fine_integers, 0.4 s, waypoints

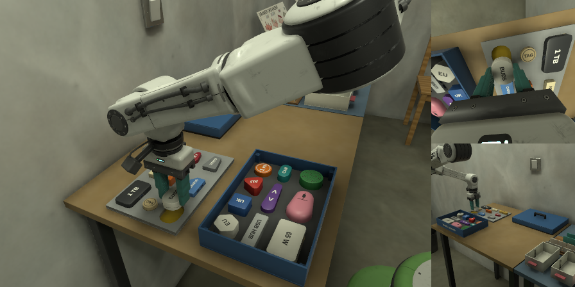R 642 302 55, 1 0 -100, 100 1 1, 42. Base. Camera 313 694 488, 41 -75 -52, -89 -46 -5
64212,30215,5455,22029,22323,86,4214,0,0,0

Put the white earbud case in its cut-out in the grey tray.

64228,31891,4644,22172,22190,75,3228,21,21,0
